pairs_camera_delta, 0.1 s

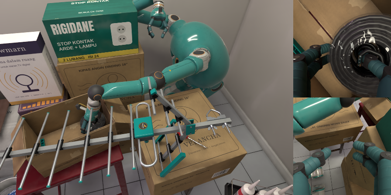R 62 -356 1099, -4 100 0, -99 -4 -14, 39, tips 0 -29 145, 12 27 146, -12 27 147. L -288 157 972, -30 76 58, 26 -52 81, 48, tips 0 39 146, 12 -27 147, -12 -26 147. Camera 865, 0 -68 -73

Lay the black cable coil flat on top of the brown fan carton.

R: position x=+0 y=+0 z=+0 thumb thumb_x=+0 thumb_y=+0 thumb_z=+0 index index_x=+0 index_y=+0 index_z=+0 middle middle_x=+0 middle_y=+0 middle_z=+0 | L: position x=-1 y=+0 z=+1 rotation rx=-0.1 ry=+0.1 rz=+0.1 grip=-19 thumb thumb_x=+0 thumb_y=-32 thumb_z=-9 index index_x=+0 index_y=+12 index_z=-5 middle middle_x=+0 middle_y=+11 middle_z=-5
